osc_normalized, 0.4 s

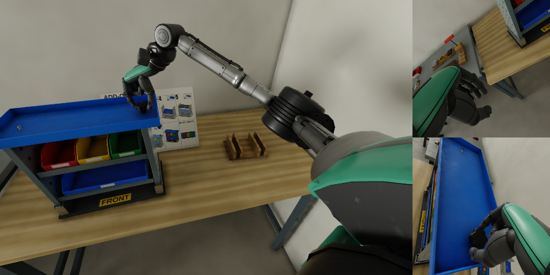R 602 -159 359, 2 4 -100, 75 66 4, 24, tips 15 20 124, 15 73 126, 7 45 69, -10 42 62, -22 41 56. L 404 435 301, -3 1 -100, -98 22 4, 22, tips 15 -28 125, 22 -65 125, 4 -65 125, -13 -65 121, -28 -67 109. Base. Head -34 38. Camera 83 -48 634, 64 -44 -63, -56 -83 1

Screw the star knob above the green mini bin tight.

[0.000, 0.000, 0.000, 0.000, 0.000, 0.000, 0.78, -0.111, 0.064, 0.001, 0.100, -0.057, 0.001, 0.000, 0.000, 0.000, 0.000, 0.000, 0.000, 0.000, 0.000, 0.000, 0.000, 0.000, 0.000, 0.000, 0.000, 0.000, 0.56, 0.000, 0.000, 0.000, 0.000, 0.000, 0.000, 0.000, 0.000, 0.000, 0.000, 0.000, 0.000, 0.000, 0.000, 0.000, 0.000, 0.000, 0.000, 0.000, 0.000]
